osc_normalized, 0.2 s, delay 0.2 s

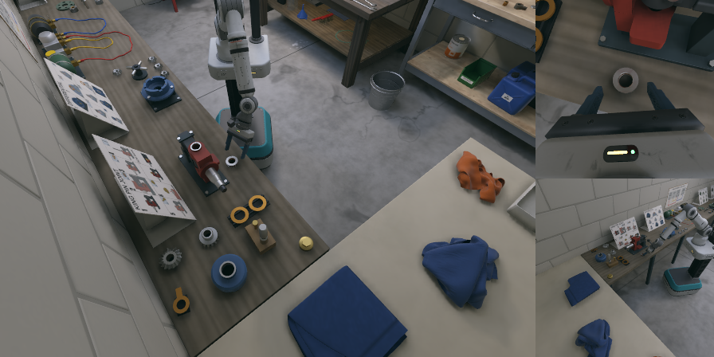R 715 23 52, 46 -35 -81, -60 -80 0, 80. Base. Camera 1526 152 1059, -55 1 -84, 5 100 -2

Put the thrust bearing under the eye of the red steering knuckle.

[0.029, -0.031, -0.047, 0.001, -0.014, 0.008, -0.18, 0.000, 0.000, 0.000]
